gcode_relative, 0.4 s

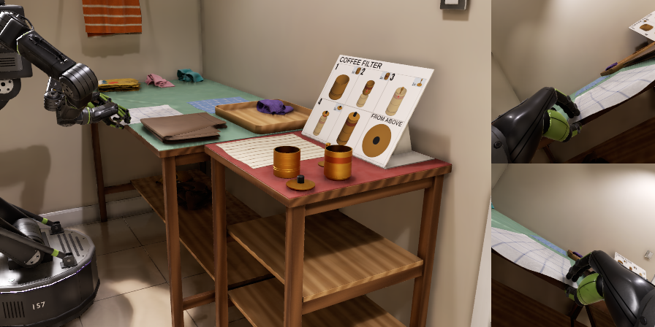R 390 -165 783, 70 15 -70, 71 -1 70, 13, tips 15 33 124, 24 59 125, 7 62 126, -10 40 66, -22 39 60. L 388 67 782, 71 -14 -69, -70 0 -72, 13, tips 16 -33 124, 24 -59 125, 6 -63 126, -10 -40 67, -21 -39 60. Base. Camera -59 -2050 1243, 43 84 -31, 89 -46 -1

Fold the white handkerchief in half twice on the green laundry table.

T1 G91 G1 X-2.0 Y0.1 Z6.1 A0.0 B0.0 C0.0 S0.0
T1 M100 (thumb) 1.6 16.9 -6.3
T1 M100 (index) -1.3 -10.8 -3.5
T1 M100 (middle) -1.1 -6.8 -3.8
T1 M100 (ring) -0.2 0.0 -3.5
T1 M100 (little) 1.1 0.0 -3.9
T2 G91 G1 X-1.0 Y-0.5 Z6.6 A0.0 B0.0 C0.0 S1.9
T2 M100 (thumb) -0.9 -2.7 -0.2
T2 M100 (index) 0.2 5.9 0.5
T2 M100 (middle) 0.2 4.4 0.0
T2 M100 (ring) 0.0 0.0 -1.2
